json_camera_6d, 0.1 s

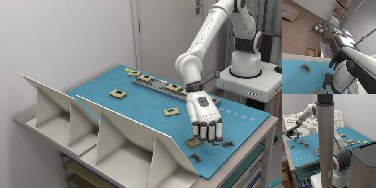R 258 174 1338, 9 87 48, 29 44 -85, 13, tips 24 42 154, 25 91 156, 9 62 106, -14 57 94, -30 56 84. Base. Camera 904, -7 -87 -50
{"arm": {"position": [0.258, 0.174, 1.338], "rotation": [0.954, -0.213, 0.210, 0.286, 0.443, -0.849], "gripper": 0.013, "thumb": [0.024, 0.042, 0.154], "index": [0.025, 0.091, 0.156], "middle": [0.009, 0.062, 0.106], "ring": [-0.014, 0.057, 0.094], "little": [-0.030, 0.056, 0.084]}, "base": [0.000, 0.000, 0.000]}

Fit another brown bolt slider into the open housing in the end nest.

{"arm": {"position": [0.226, 0.195, 1.326], "rotation": [0.902, -0.270, 0.338, 0.425, 0.406, -0.809], "gripper": 0.012, "thumb": [0.024, 0.042, 0.154], "index": [0.024, 0.091, 0.156], "middle": [0.008, 0.062, 0.105], "ring": [-0.014, 0.057, 0.094], "little": [-0.030, 0.056, 0.085]}, "base": [0.000, 0.000, 0.000]}
